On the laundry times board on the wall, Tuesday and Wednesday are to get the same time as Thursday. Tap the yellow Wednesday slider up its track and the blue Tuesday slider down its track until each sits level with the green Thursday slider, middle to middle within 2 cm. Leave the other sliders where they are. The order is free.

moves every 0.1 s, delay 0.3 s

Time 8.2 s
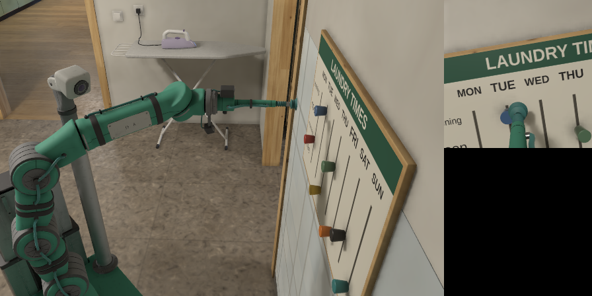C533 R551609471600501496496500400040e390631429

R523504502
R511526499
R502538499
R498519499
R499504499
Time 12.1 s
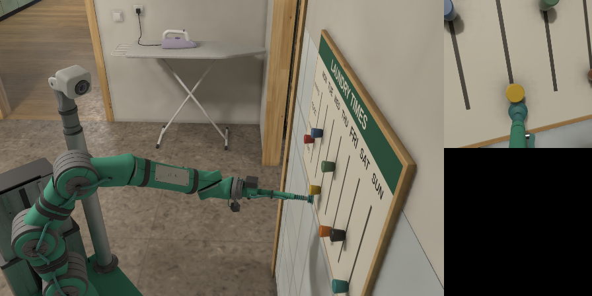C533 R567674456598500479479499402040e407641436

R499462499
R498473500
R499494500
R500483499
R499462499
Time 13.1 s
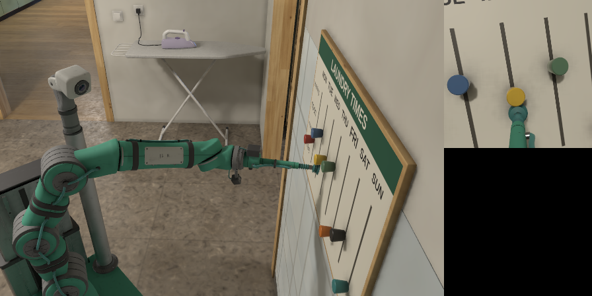C533 R566651457598500479479500402040e404638435

R496499499
R497507499
R498502499
hold
hold
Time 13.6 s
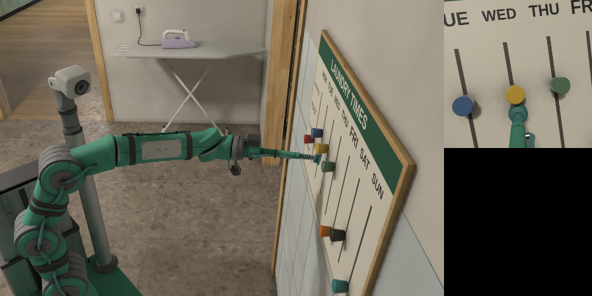C533 R566644457598500479479500402040e402636434

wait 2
R488499499
R474498499
R463494497
R458492495
R456489494
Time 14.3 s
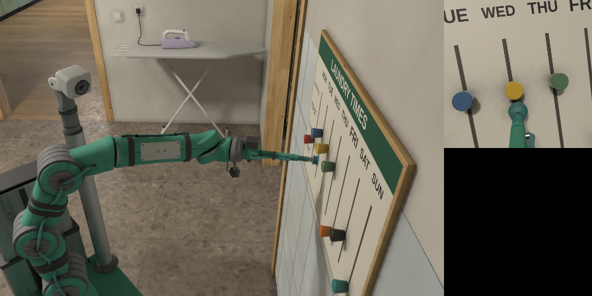C533 R564645457598500479479499402040e401636434

R457487492
R460485490
R464484489
R471486491
R479489492
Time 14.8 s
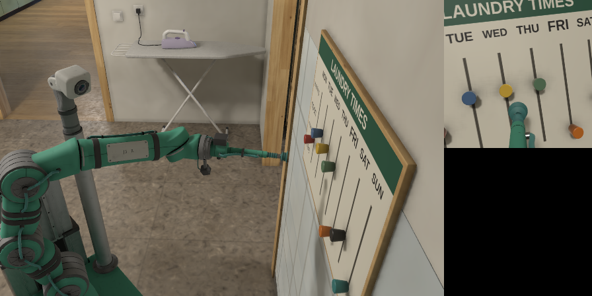C533 R539639454598500480480500402040e378635423

R489493495
hold
hold
hold
hold
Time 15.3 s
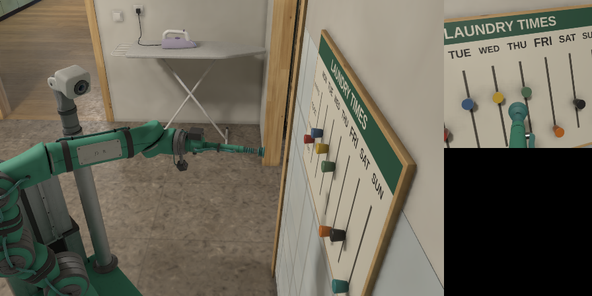C533 R527634450598500480480500402040e369636418

hold
hold
R501499500
hold
hold
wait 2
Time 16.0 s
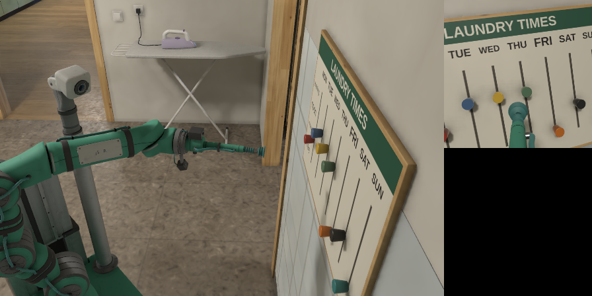C533 R528634451598500479479499402040e370636418

hold
hold
hold
hold
hold
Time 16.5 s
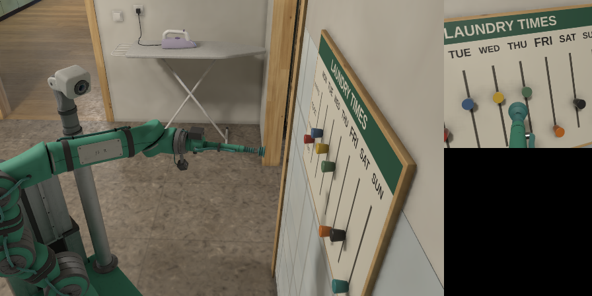C533 R528634451598500479479500402040e370636418

hold
hold
hold
hold
hold
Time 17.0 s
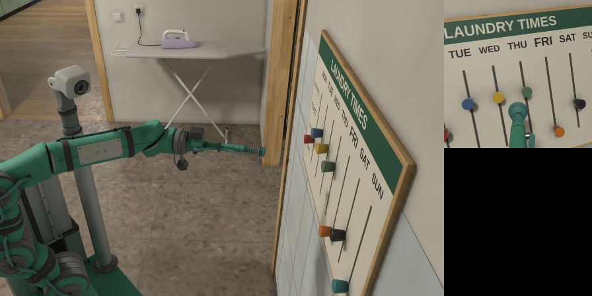C533 R528634451598500479479500402040e370636418

done
